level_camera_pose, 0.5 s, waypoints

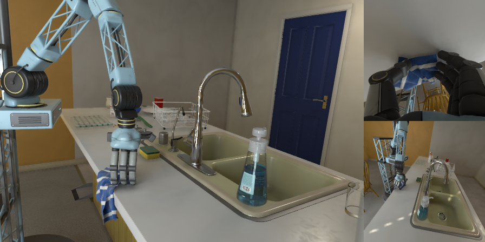R -179 393 884, 0 100 -1, 5 -1 -100, 61, tips 0 -44 176, 30 40 178, 0 40 178, -30 40 178. Camera 1332, 1 21 98, 100 -5 0
R455598471500600499505499400061t500500500i500500500m500500500r500500500

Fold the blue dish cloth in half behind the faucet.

R455599470500600499496499400060t500502500i500501501m500501500r500502501
